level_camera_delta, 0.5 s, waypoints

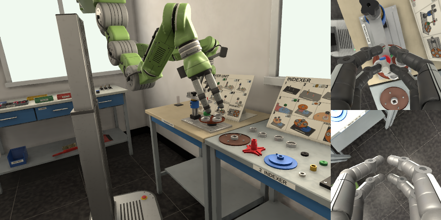R 121 156 590, 33 93 -14, -14 -10 -98, 4, tips 18 -10 147, 18 10 147, -18 10 147, -18 -10 147. L 216 233 1283, -10 97 24, 98 5 19, 9, tips 19 13 147, 18 -13 146, -18 -13 147, -18 14 147. Base. Camera 455, -2 26 97, 100 8 0

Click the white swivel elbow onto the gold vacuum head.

R499500500500500500499t500500500i500500500m500500500r500500499 L500507500500501499499t500500500i500500500m500509497r500490496 B500500500
